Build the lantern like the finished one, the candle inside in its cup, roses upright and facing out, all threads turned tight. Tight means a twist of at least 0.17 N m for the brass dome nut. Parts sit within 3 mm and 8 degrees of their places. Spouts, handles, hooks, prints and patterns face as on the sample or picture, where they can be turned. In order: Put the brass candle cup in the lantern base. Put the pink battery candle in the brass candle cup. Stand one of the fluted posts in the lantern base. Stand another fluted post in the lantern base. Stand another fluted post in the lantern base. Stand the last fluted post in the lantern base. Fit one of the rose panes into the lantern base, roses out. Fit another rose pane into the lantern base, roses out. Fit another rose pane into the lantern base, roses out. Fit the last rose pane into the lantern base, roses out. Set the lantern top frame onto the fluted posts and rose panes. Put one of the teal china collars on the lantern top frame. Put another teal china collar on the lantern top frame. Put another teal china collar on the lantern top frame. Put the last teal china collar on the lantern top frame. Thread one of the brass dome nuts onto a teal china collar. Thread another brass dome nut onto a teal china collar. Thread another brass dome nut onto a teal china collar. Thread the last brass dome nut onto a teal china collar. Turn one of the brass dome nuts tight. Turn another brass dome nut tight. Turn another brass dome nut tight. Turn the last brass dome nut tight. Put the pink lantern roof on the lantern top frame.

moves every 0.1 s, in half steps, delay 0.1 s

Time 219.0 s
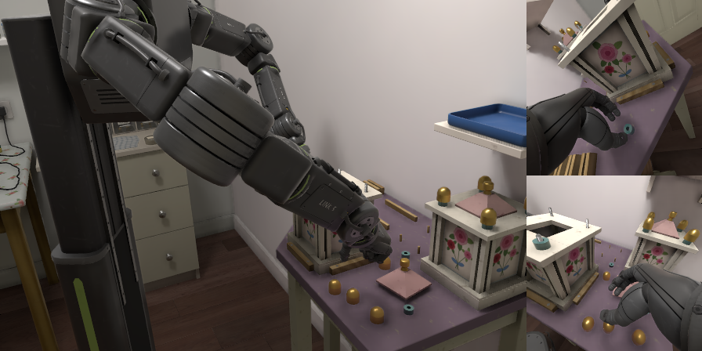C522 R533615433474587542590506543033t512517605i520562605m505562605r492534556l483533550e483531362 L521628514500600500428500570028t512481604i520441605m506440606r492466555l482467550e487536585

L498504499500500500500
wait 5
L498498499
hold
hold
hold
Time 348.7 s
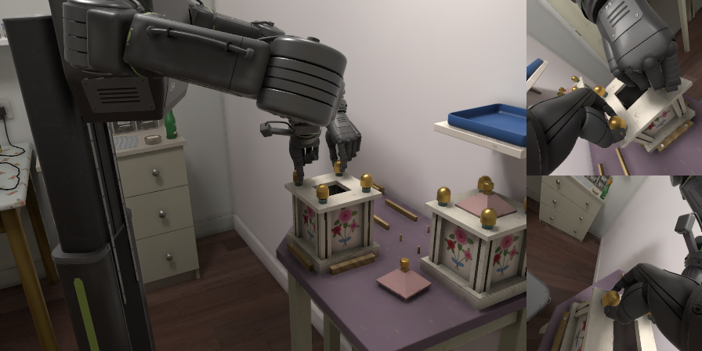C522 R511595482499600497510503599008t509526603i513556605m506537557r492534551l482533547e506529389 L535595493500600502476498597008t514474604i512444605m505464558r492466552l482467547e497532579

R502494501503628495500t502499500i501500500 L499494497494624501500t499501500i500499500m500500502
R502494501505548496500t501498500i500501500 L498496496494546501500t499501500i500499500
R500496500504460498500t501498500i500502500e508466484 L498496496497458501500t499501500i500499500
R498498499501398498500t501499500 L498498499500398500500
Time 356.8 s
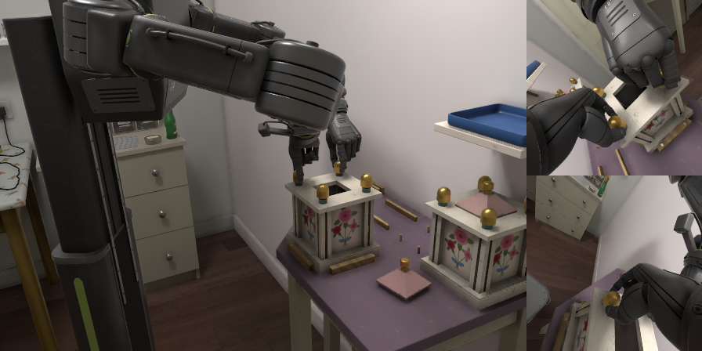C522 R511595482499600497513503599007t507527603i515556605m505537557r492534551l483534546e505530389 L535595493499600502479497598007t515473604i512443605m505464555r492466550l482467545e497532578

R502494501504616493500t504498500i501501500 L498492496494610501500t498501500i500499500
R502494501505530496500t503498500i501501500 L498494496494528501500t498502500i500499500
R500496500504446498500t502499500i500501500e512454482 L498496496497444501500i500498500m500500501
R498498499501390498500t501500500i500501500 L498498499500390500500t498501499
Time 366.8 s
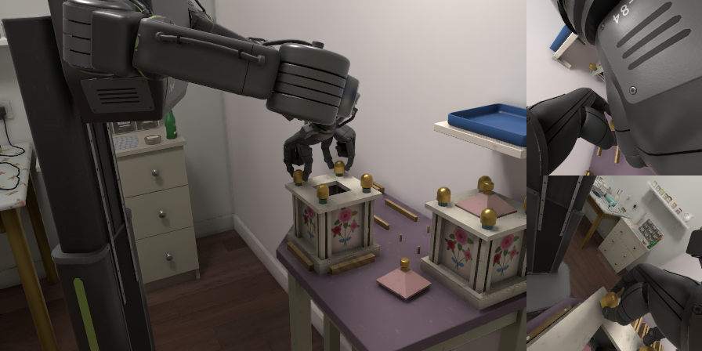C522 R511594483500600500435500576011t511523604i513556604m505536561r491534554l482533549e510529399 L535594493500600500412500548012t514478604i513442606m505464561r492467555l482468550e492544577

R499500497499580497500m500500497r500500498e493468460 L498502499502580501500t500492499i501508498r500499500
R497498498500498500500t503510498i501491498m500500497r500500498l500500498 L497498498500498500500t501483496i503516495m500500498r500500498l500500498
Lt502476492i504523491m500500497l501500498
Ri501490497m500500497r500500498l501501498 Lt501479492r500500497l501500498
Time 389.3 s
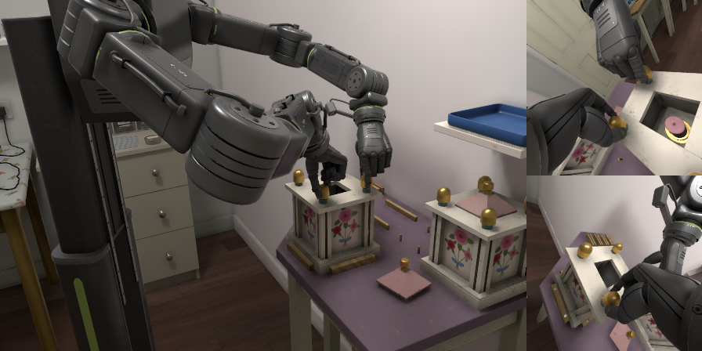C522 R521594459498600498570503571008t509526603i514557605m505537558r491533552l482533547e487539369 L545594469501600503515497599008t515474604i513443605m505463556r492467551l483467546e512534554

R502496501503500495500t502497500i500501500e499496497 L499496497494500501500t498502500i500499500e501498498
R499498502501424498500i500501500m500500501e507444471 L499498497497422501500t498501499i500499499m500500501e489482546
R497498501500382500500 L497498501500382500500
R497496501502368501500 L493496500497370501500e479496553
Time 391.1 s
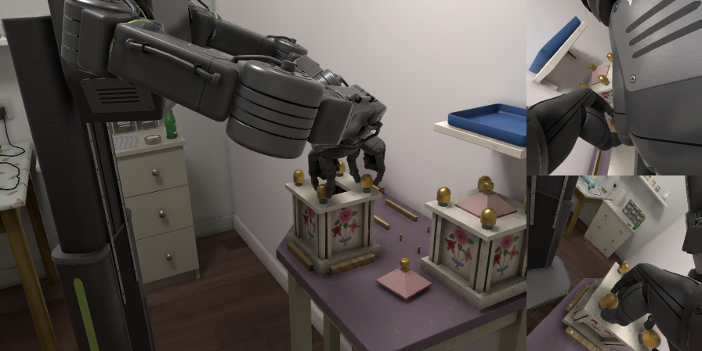C522 R521593459500600500457500590017t512519605i513559605m505536562r492533555l482533550e498531377 L545593469500600500412500547012t513478604i513442605m505464558r492467552l482467547e509542554

Lt501497500
Lt500497500
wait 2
R498500499500504500500t500503500i500497500 L499500502500504500500t500501501m500500505r499500504l500500503
R498500499500514500500t500505500i500495500 L499500502500514500500t500502501i500503501
R498502499498548499500t500505500i500495500 L497500501500548500500
R498502499498586499500t501504499i501496499 L497500501502586501500t500501500i500504500
R496500499500612500500t502510497i502489496m500500499r500501499l501500499 L496500499500612500500t501492498i501507498m500499500r500499499
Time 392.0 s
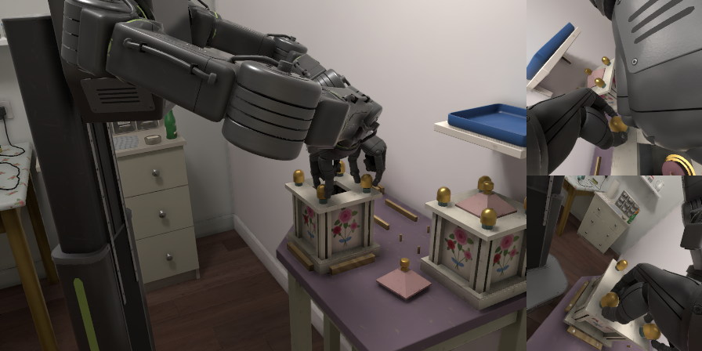C522 R522594459500600499472501596012t512522605i513557606m505536562r492533555l482533550e497530376 L545594469499600500420499560014t513480605i513443606m505464562r491467556l482467550e509541556

R496498499503622499500t502517495i503482494m500500497r500500497l501500498e455520459 L499498502498622499500t501484496i502514496m500500498r500500498l500500498e524428504
R494496501504622498500t502517494i503480492 L502496501498622499500t502479493i504520492m500500497r500500497
R496496502504624498500t503517495i503480493m500500497r500500498l501500498 L503494502498622499500l501500498
R497496501502628497500t503509498i501489497m500500499l500500499 L501494498496626499500t500491498i501511497m500500499r500500499l501500500
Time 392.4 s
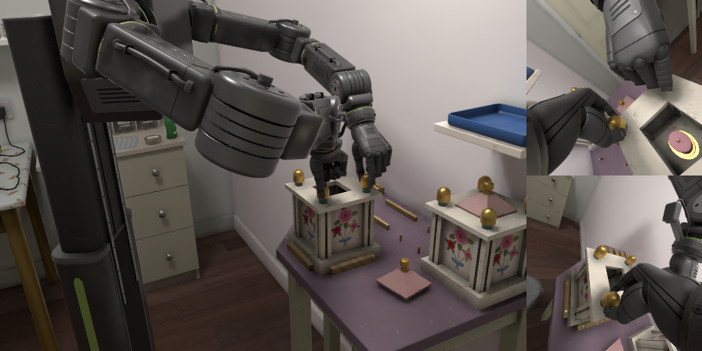C522 R521594459499600498538502593008t510525603i514555605m505536559r492533552l482533548e491532369 L545594469500600502477498597008t513474603i514444605m505463560r491467553l482467548e512531557

R499494502502636497500t502500500i499499500m500500501r500500501l500500501 L498494499494634501500t499500500i499501500m500500502r500500501l500500501
R500494500502600497500t502498500i498501500m500500502 L497492498493598503500t498502500i498499500
R502496501502518497500t502497500i499501500 L497494498494516501500t498502500i499498500r500500501e505500489
R500498500499440497500i500501500 L498496499497438501500t499502500
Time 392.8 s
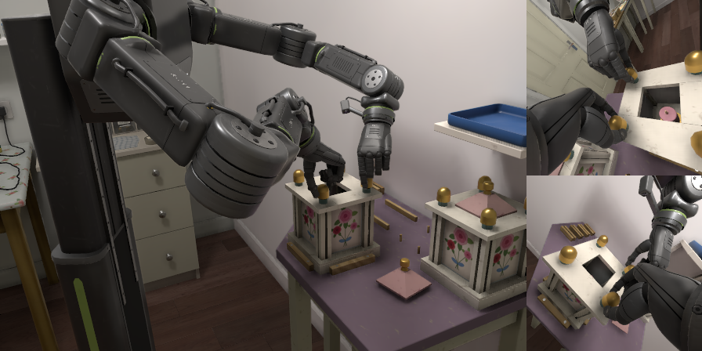C522 R521593459499600500586501551011t511523604i514557605m505536560r492533553l482533548e487545372 L546594469500600501539499592011t514476604i513442605m505464561r492467554l482467549e515533548

R497500501498396499500e514430471 L497498501500394500500i499498500
R497496501500382500500 L494498501500382500500i500499500e489470550
R501496498503378499500t500499500 L491498499497380501500t499502500i500499500r500500501l500500501e479510539
R504496498503374499500t501500501i499500500m500500502r500500502l500500502 L492496497496376499500t499500501i500502500m500500501e472552525
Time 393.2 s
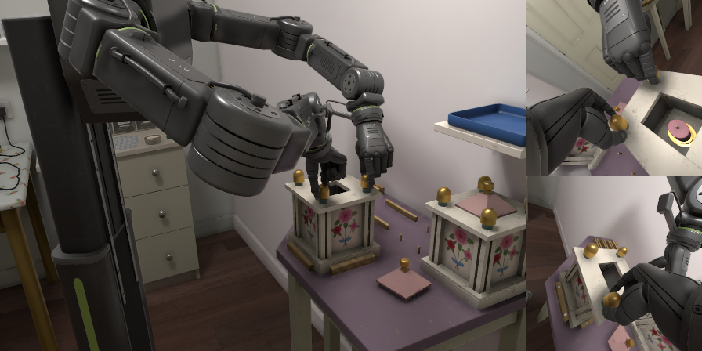C522 R521594459499600498546502589013t512522604i514559606m505536560r492533553l482533549e488537369 L546594470500600503484497599013t513478604i512440605m505464562r492467554l482467549e513529555

R506494499503370499500i499498499 L497496498497368498500t499497501i500506500
R503494502504370501500t502506499i500492498m500500501r500501501l500501500 L503494499496366495500t500497500
R499492504506432502500t502514496i502484496m500500498r500500498l501500498 L506494499496430495500t501497499i501504499
R498496503504518501500t502519493i503479493m500500497l501500498 L503496499497516498500t500499500i500504500
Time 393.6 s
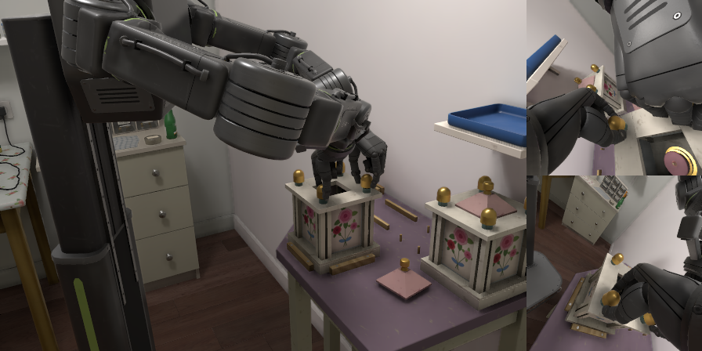C522 R522594458501600498476502597010t513524604i513558605m505536562r492534555l482533550e495529373 L545594469499600501424498565011t512476605i512442606m505464562r492467555l482467550e509538557

R494496501501588498500t501517494r500500498l501500498 L499498502500586500500t500499500
R493496500500618500500t501518494i502481493m500500497r500500498l501500498e459516461 L496496502500618500500t501492498i501508498m500500499
R493496503503626499500r500500498 L501496503498626499500t501486496i502515495m500500497r500500498l501500498
R496496502504630498500t504517494m500500497r500500498l500500498 L504496501497628501500
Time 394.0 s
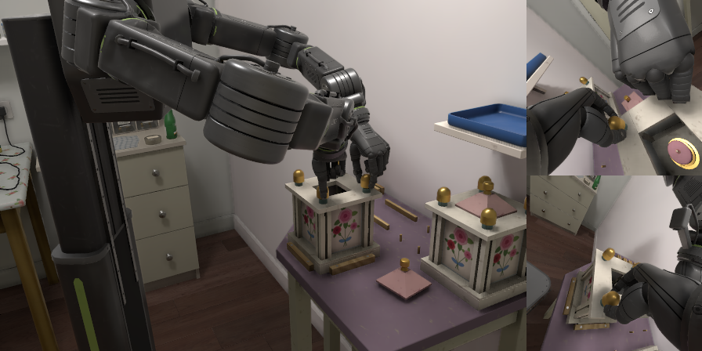C522 R521594458499600498519503598008t511526604i513556605m506536558r492534552l483533547e493529371 L545594469499600502458498591009t513475604i512443606m505464562r492467555l482467550e510535558

R499494502504634498500t503510497i502489497m500500499r500500499l500500499 L503494499496630499500t500495499i501508499m500500499r500500499l500500499
R501494503503640495500t501501500i501499500m500500501r500500501l500500501 L501492498494638501500t499501500i500500501m500500502r500500501l500500501
R502494501503602495500t501499500i501500500 L499492497493600503500t498502500i500498500
R502494501503518495500t501498500i500501500m500500502 L498494496494518501500t498503500i500499500l500500501e503504488
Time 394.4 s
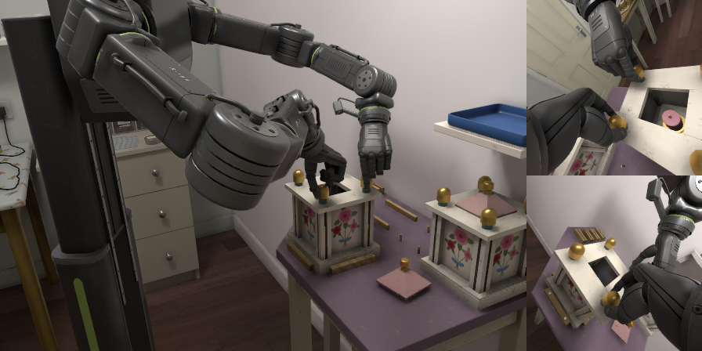C522 R521594459498600499581502559009t510525604i513557605m506536557r492533552l482533547e487542371 L546594469501600502530497595010t515475604i512441607m506464561r492467554l482467549e514534551

R500496500501438498500t501498500i500502500m500500501 L498498499497438501500t498502500i500498499
R497498501500390500500 L496498502500390500500t499502500i500497500e487472561
R497498501500374500500i500500499 L494498501498374499500t499503500i500496500e482486557
R501496498503370499500t500498500i500499500 L491496499496370499500i500498500e473524542
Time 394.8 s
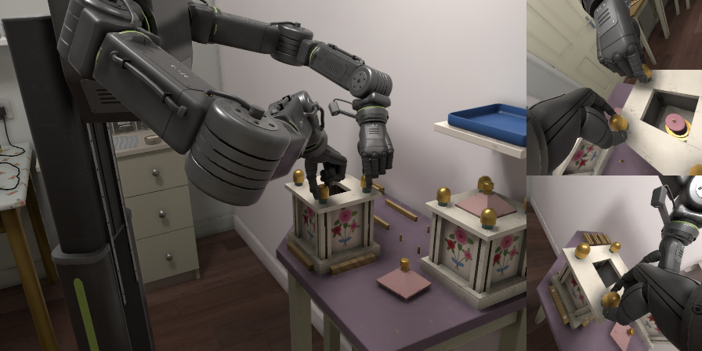C522 R521594459499600498559502580013t511523604i513559605m506536558r492533552l482533547e487540370 L546594469500600503500497600014t513478604i512439606m506463562r492467555l482467550e513533553

R506494499503368499500t502502501i500498501m500500504r500500503l500500503 L493496496496368499500t500496500i501507499r500500501e470558521
R506494502506364499500i500497501 L499494497495362497500e474572492
R502492504506380499500t502500501i500499500 L504494498496378495500t501489498i502513497m500500498r500499499l501500499
R499494504504456501500t501504499i501494498 L504494501496454495500t501484495i502518494m500500497r500500497l501500498
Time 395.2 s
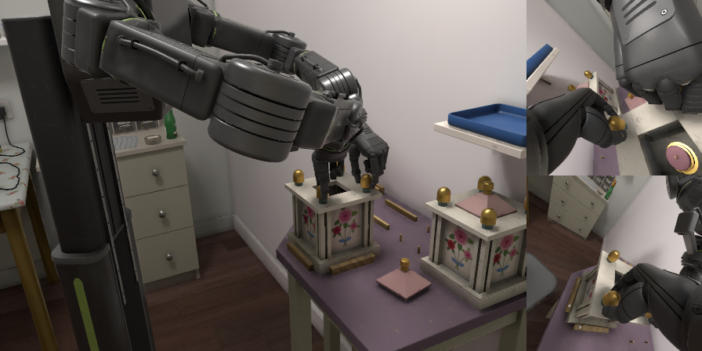C522 R522594458500600498488502599011t512524605i513559606m506536562r492533555l482533550e494529372 L545594469498600502432498573011t513476604i513442606m506463562r492467555l482467550e509539558

R496496502503542499500t501510496i502488496m500500498r500500498l500500498 L500496500498540499500t502482493i503520493
R496498499500602500500t501517494i502484495m500500497e466502461 L499498502500600500500t502480493m500500497r500500498l500500498
R494496501502626501500t501519493i502482494r500500497l501500498 L499496502500626500500r500500498l500500498
R494496501503634499500i502481494m500500497l501500498 L502496501498632499500m500500497r500500498
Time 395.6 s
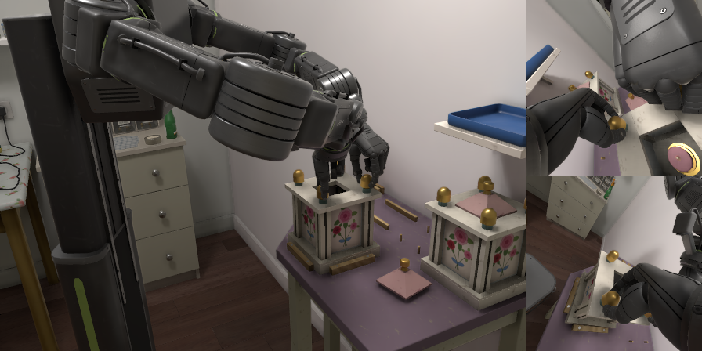C522 R522594458500600497507503600009t512525604i514556605m506536560r492533553l482533548e494529372 L545594469499600502447498585008t512474604i514444605m506463558r492467552l482467547e509539558

R498496503504636498500t503514496i501485496r500500498 L502494501496634499500t502485495i501516495
R501494503503640495500t503505499i501494499m499500500r500500501l499500500 L503494499496638499500t501494499i500506499m500500501r500499500
R501494503504634493500t502499500i501500500m500500502 L498494499494632501500t499500500i500499500r500500501l500500501
R502494501503564495500t502498500i501501500l500500501 L498494499494562501500t498501500e514506457
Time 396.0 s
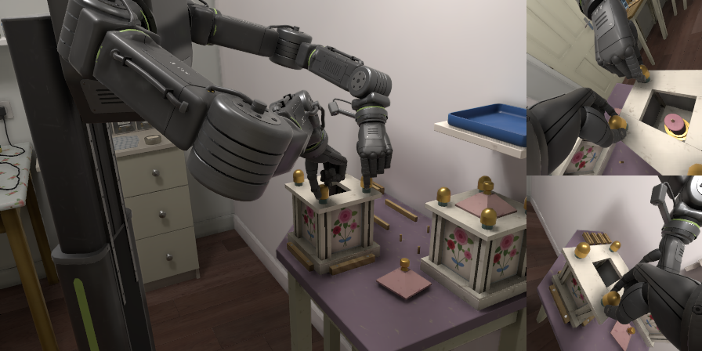C522 R521594459498600498574503567009t510526603i514557605m505536558r492533552l482533547e488539370 L546594469501600502520497598009t514475604i514443605m506463557r492466551l482467546e512535553

R502496501502476497500t501498500 L498496499496474502500t498502500i500499500
R499498502501408498500 L497498501500406500500t499502500i500499500
R497498501500376500500 L494498501500376500500
R498496499503368499500i500499500 L493496500498368499500e477504550
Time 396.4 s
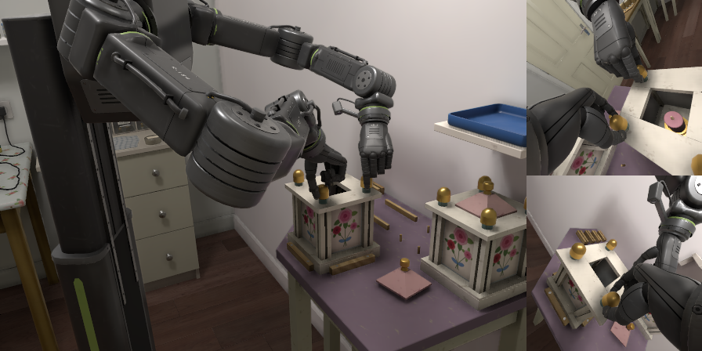C522 R521594459499600499566502575012t512523604i514558605m506536560r492533553l482533548e487541370 L546594469500600503508497600012t512477604i514441606m506463558r492467552l482467547e513535552

R504494498503366499500t501499501i499501500m500500503r500500502l500500502 L494496498496366499500t501499500i499500500m500500504r500499504l500500503
R507492500504366498500i499499500 L498496496494364498500t501497499i499503499r500499503
R505492503506364499500t502506499i500493498m500500501r500501501l500500501 L502494497495362497500t501490498i500510498m500500502r500499501l500500501
R501492506507422500500t501513496i501485496m500500498r500501498l500500498 L504494498496420495500t502484495i502517495m500500498r500500497l501500498
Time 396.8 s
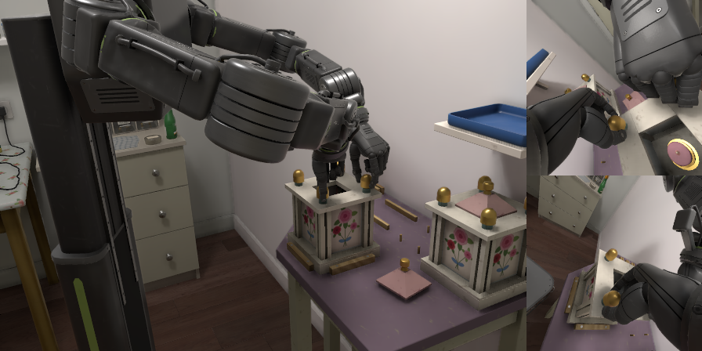C522 R522594458500600497495503600013t512522604i513559605m506536562r492533555l482533549e493529371 L545594469498600502438497578011t513476604i513441605m506464561r492466555l482467549e509538558

R498494503504510501500t502519494i503480494m500500497r500500497l501500498 L501496498498508496500t502481494i502519494
R494496501502584501500t501518494m500500497l501500498 L499496502498582499500t502480493m500500497e513452516
R494496501500620500500t501519493i502482494m500500497r500500498l501500498e461512460 L499496502500620500500t502479493m500500497r500500498l500500498
R493496503503632499500r500500498 L501496503498632499500r500500498
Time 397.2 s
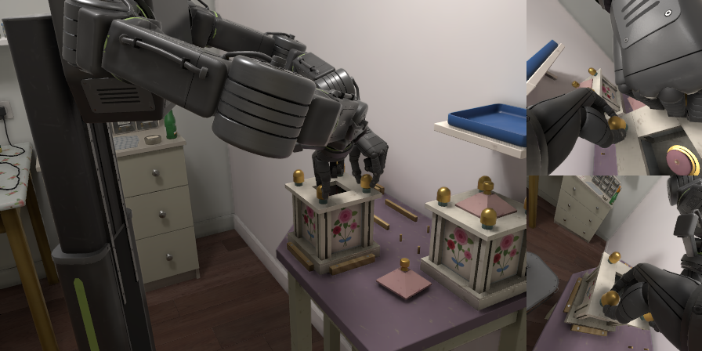C522 R522594458500600498500502600008t511525604i515556605m506536559r492534552l483533547e495529372 L545594469499600502441498581008t513474604i512444605m506463558r492466552l483467547e508540558

R496496502504636498500t505518494m500500497r500500498l500500498 L504496501497634501500t502482494i503519494m500500497r500500498l500500498
R499494502505640496500t503509498i502491498m500500499r500500499l500500499 L503494499496636499500t501491497i502510497m500500499l501500500
R501494503503642495500t501500500i502500500m500500501r500500501l500500501 L501494498494640501500t499501500i500501500m500500501r500500501l500500501
R502494501503596495500t500498500i501500500 L498494496494594501500t498501500i500499500
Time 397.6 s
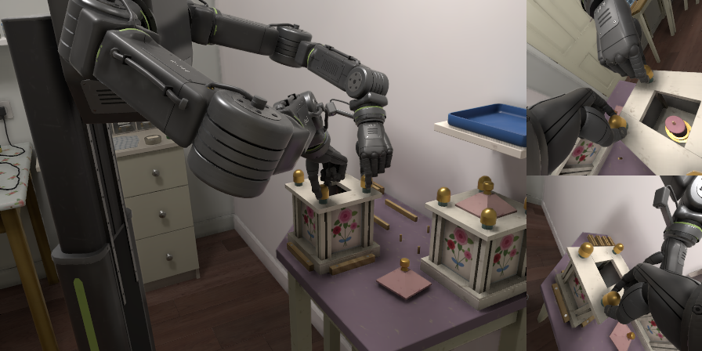C522 R521594459498600498569503572008t510526603i513557605m506536556r492534550l483533545e488538369 L546594470501600503513497599008t515474604i512443605m506463556r492466550l483467546e512534554

R502494501503510495500i501501500 L497496498496508502500t497502500i500499500
R500498500501430498500t501499500i500501500m500500501e504452476 L497498501499428502500t498502500i500498500m500500501e488486544
R497498501498384499500 L497498501500384500500i500499500
R497496501501370498500i500499500 L494498501498370499500i500501500e477496557
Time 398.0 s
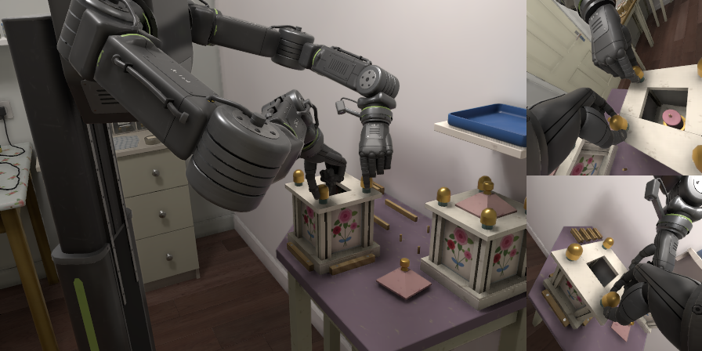C522 R521594459499600499571502570012t510523604i514558605m506536558r492534552l482533547e487542371 L546594469500600502516498599012t513477604i512441605m506464557r492466551l482467546e513535551

R501494498503366499500 L492496497497366498500t500503500i500501500m500500501r500500501l500500501
R506494499504366501500 L495496497496364499500t500502500
R506492502504364501500 L498494496495360497500m500500501
R504492505507376500500 L501494498496374495500e493550471
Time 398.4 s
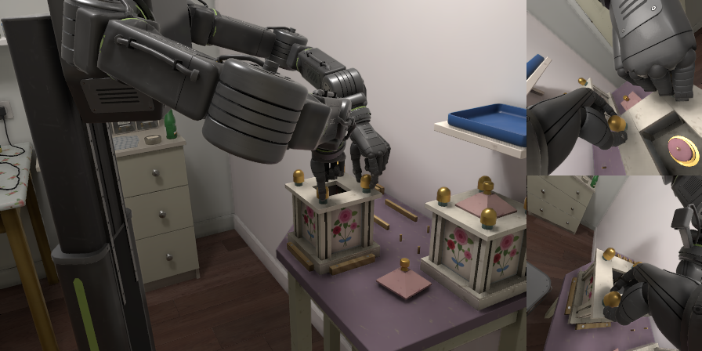C522 R521594458500600497503503600012t510523604i514559605m506536558r492534552l482533547e493529370 L545594469498600502444497583014t513479604i512441605m506464558r492466552l482467547e510536558

R499492504507416500500i500498499 L503492499496414495500
R498494503504456501500 L501494498498454496500
R496496502 Lt500501500m500500501r500500501l501500501
Ri500499500
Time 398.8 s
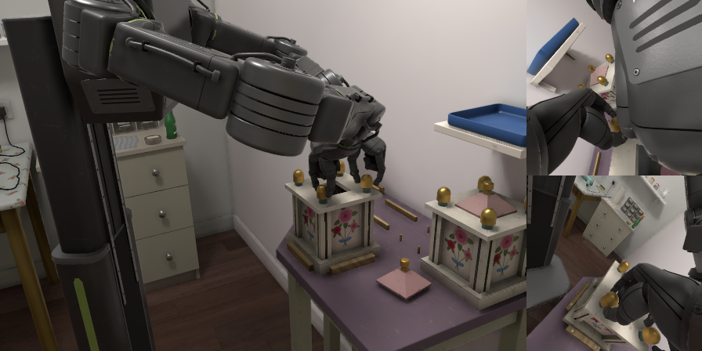C522 R522593459500600500458500591012t510523604i514557605m506536558r492534552l482533547e498530377 L546593469500600500412500548014t513479604i512441605m506464559r492466552l482467547e509543555

Lm500500501
Rt502499501i499502501m499500504r499500504l500500503 Lt500499500i500501500m499500503r500500503l500500502
R497500501500504500500i499498501 L498500503500504500500t500496500i500505500
R497500501500510500500 L498500503500508500500
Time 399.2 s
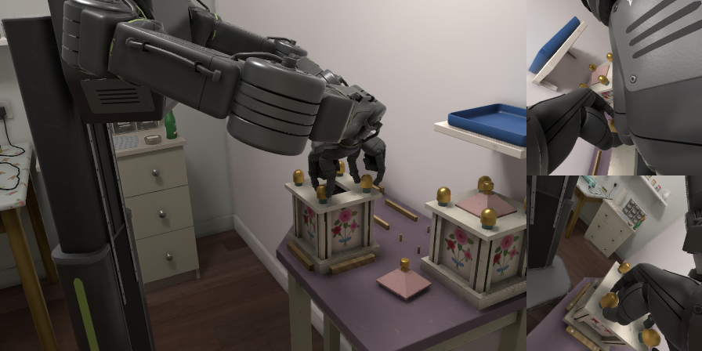C522 R522593459500600500457500590013t511522604i513558605m505536560r492533554l482533548e498530377 L546593469500600500412500547014t513479604i512441605m505464561r492466555l482467549e509543554

R497502501500540500500t501503500i500498500l500500501 L496502502500540500500t500499500i501501500
R498502499500580500500t501512497i501491497m500501499r500500499l500500499 L497502501500580500500t500493498i501507498m500499499r499500499l500500499e507456526
R498500499500610500500t502519494i502484494m500500497r500500497l500500498 L497500501500610500500t501486496i503515495m500500498r500500497l500500498
R496498499500622500500t503521493i503480493l501500498e458514458 L499498502500624500500t501482494i503520493m500500497
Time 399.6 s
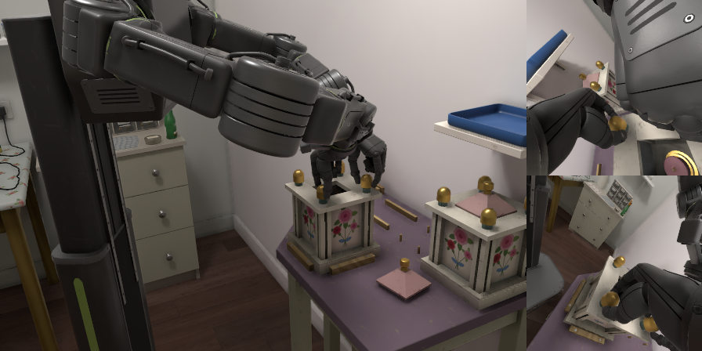C522 R522594459500600499484501599010t511524604i513556605m505537561r491534555l482533549e496529374 L545594469499600501428499570010t513476604i513443605m505463561r492466555l482467549e509540557

R494496501503626499500i503479493m500500497r500500498l501500498 L501496503497628501500r500500497l501500498
R496496502504630498500m500500497r500500498l501501498 L503496502497628501500t501484495i503521493m500500497l501500498
R498496503502634497500t504510498i501488497m500500499r500500499l500500499 L503494499496630499500t500491498i501512497m500500499r500500499l500500499
R501496503502638497500t502500500i500499500m500500501r500500501l500500501 L501494498494636501500t499499500i500501500m500500501r500500501l500500501
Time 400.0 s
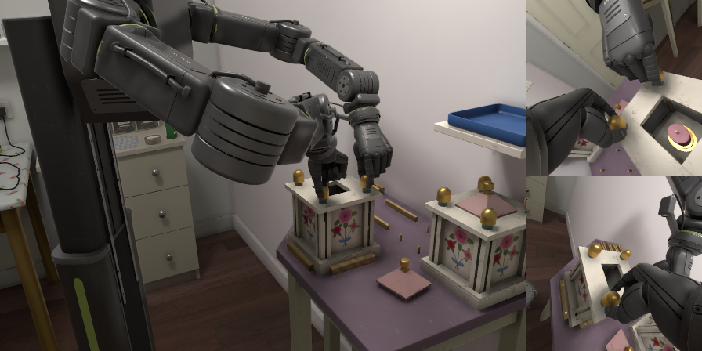C522 R521594458498600498553502585008t509526604i514556605m505536557r492533552l482533547e490534369 L545594469500600503493497600008t515474604i513444605m505464558r492466552l483467547e512532556

R502496501503602495500t501498500i500501500m500500502 L498494499494600501500t499501500i500499500
R502496501502518497500t501498500i500501500e498508503 L497496498494516501500t499502500i501499500l500500501
R500498500499438497500t501498500i500502500 L496498499498436499500t499502500
R497498501498390499500 L494498501500390500500
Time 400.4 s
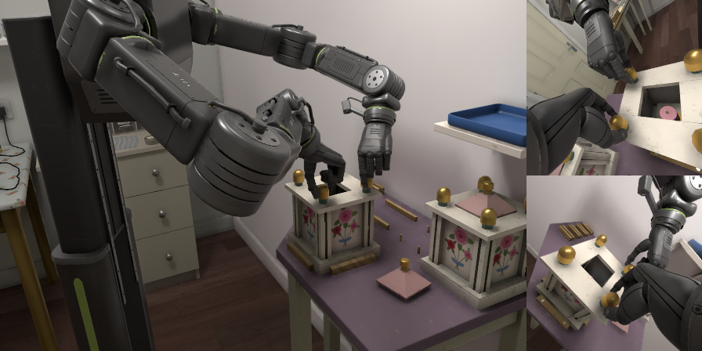C522 R522594459499600500582501557012t510523604i514558605m505536559r492533553l482533548e487544372 L546594469501600501533499594011t514477604i513442605m505464559r492466553l482467548e514534548

R497498501501374498500t500499500i500500499 L493498500499374502500e482490553
R501496498503370499500t500498500m500500501 L494496498497370501500e474526540
R506494499503368499500t502503500i499497500m500500503r500500502l500500502 L495496497496368499500t499498501i499500500m500500503r500500502l500500502
R507492500504364501500i499500501 L499496497495362497500t499496500i500506499
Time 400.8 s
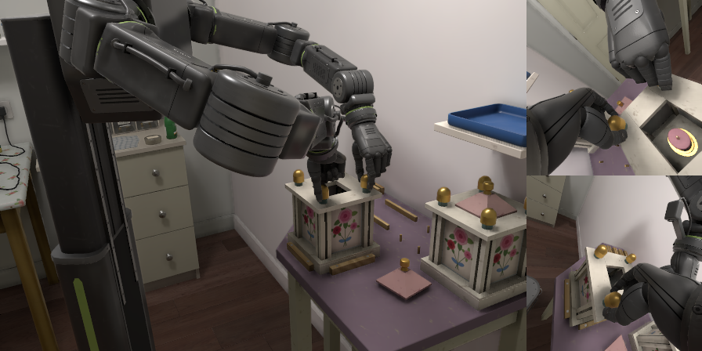C522 R521594458499600498525503597013t510521604i514558605m505536560r492533553l482533548e491532369 L545594469499600503464497593012t514477604i514441605m505464559r492466553l482467548e511533557

R502492504504380501500t502505499i500497499 L503494499496378495500t500488497i501514497m500499500r500499500l500500499
R499492504506456502500t502510497i501489497m500500498r500501498l500500499 L503494499496454495500t502481493i503521493m500500497r500500497
R498496503503542499500t502517494i502482494r500500497l501500498 L500496500498540496500t502481493l501500498
R494498501500602500500t501519494m500500497 L499496502500602500500t502479492i502519493m500500497r500500498l501499498
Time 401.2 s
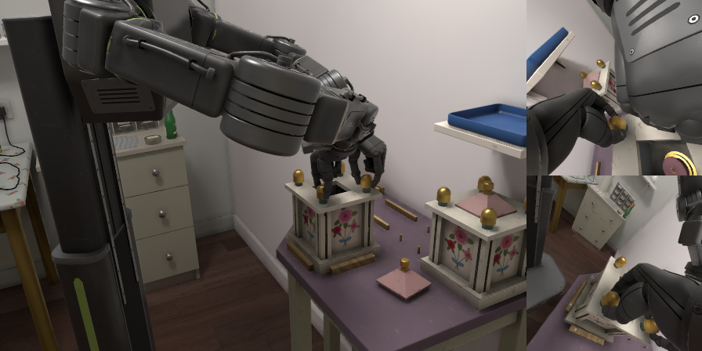C522 R522594458500600499476501597010t513524604i513557605m505536561r492534554l482533549e497529375 L545594469499600501423499564008t513475604i514445605m505463559r492466553l482467548e508542556

R493496503501626498500t501519494i503483495m500500497r500500498l501500498e459522464 L499496502500626500500m500500497r500500498
R493496503503632499500r500500498l500500498 L502494501497632501500t502481493r500500498l500500498
R498496503506636499500t503515495i502486496 L504494501496634499500t502485495i502516495l500500499
R501494503505640496500t503505499i499495499m500500501r500500501l500500501 L503494499494638501500t500494499i501506499m500500501r500499500
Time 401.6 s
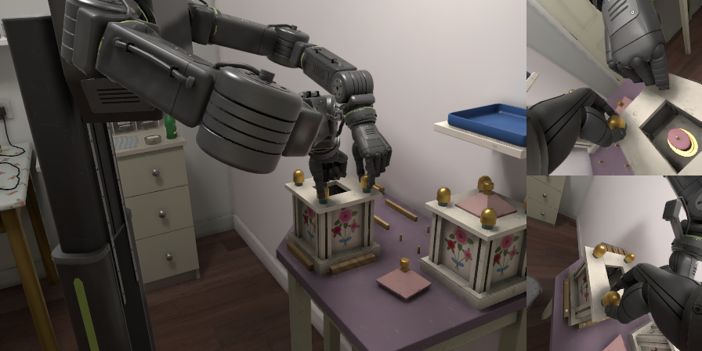C522 R521594458499600497543503590007t509527603i515557605m505536557r492534551l482533546e491531369 L545595469499600503482497598007t514474604i513444605m505464556r492466550l482466546e511535557

R501494503503634495500t503498500i499500500 L498492499494632501500t498500500i501500500r500500501l500500501
R501494503503564495500t503498500i499501500 L497494498494562501500t497501500i501499500
R502496501502476497500t502498500e501482491 L497494498494476501500t498502500i501499500e496494517
R497500501498408499500i499501500 L498498499498406499500t499502500i500498500
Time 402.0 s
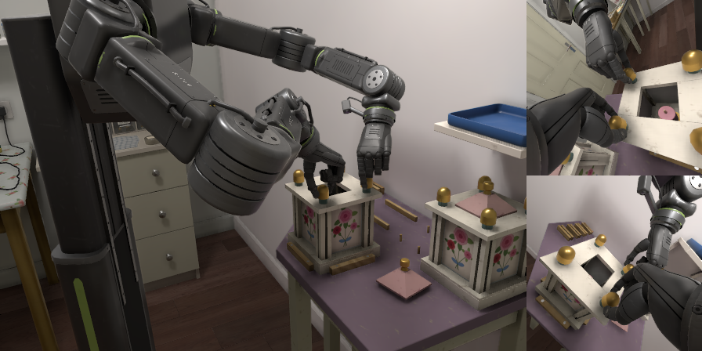C522 R521594459499600500585500553011t511523604i513558605m505536558r492534552l482533548e487544372 L546594469500600501537499593011t514476604i513442605m505464557r492466551l482466546e514536548

R496500499500376500500i500499500 L497498501498376499500t499501499e481484562
R498498499502368501500 L493498500497368501500e477504550
R504494498503366499500t501499501i500501500m500500504r500500503l500500502 L494496498496366499500t499500500i499501500m500500505r499500504l500501504
R507494500503364499500t501500501i500499500 L497496498497364498500t500498501i500505500
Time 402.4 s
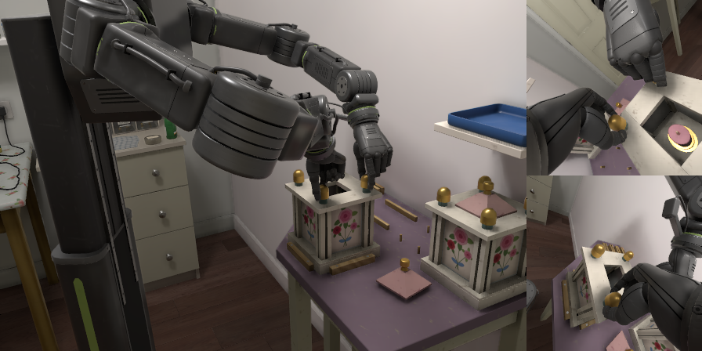C522 R520595459499600498533503594012t512523604i513558605m505536558r492534553l482533548e490532369 L545594470500600503471497596013t513477604i513440605m505464558r492466551l482466547e511534557

R506492502504364501500t501506499i500493499m500501502r500500501l500500501 L502494497496362495500t500498501i500505500
R501492506506422502500t501514496i501485496m500500498r500501498l500500498 L504492498496420495500t501500500i500502500
R498494503504512501500t502519493i503479493r500500497l501500498 L501494498497508498500t501495498i501507498m500500499l500500499
R496496502503584499500t501517494i503483494m500500497l501500498 L497498501498582499500t502486495i502514496m500500497r500500498l501500498
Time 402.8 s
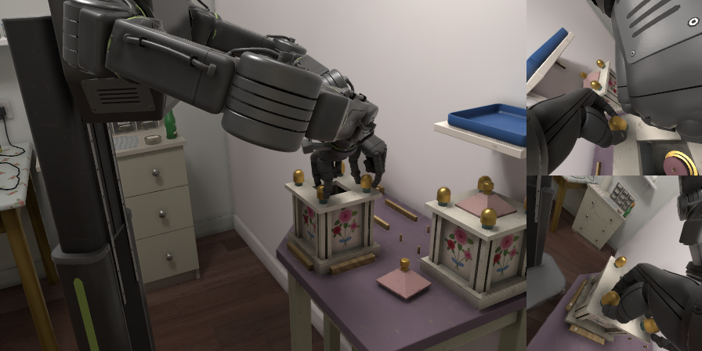C522 R522594458500600499473501596009t513525604i513556605m505536560r492534553l482533548e497528375 L546594469499600501421499562012t513478605i513442606m505464562r491466555l482467550e508542556

R494496501500620500500t501514496i502487497m500500497r500500498l501501498e461512460 L496498502500620500500t502480493i503519493
R493494503503630499500t502516495i502484495r500500498 L501496503498632499500t501482494m500500497r500500497l501499498
R496496502504634498500t504518494i502482494m500500497r500500498l500500498 L503496502497634501500i502520493m500500497l501500498
R498494503505640496500t503509498i501490498m500500499r500500499l500500499 L504494501496636499500t500492498i501510498m500500499r500500499l500500499
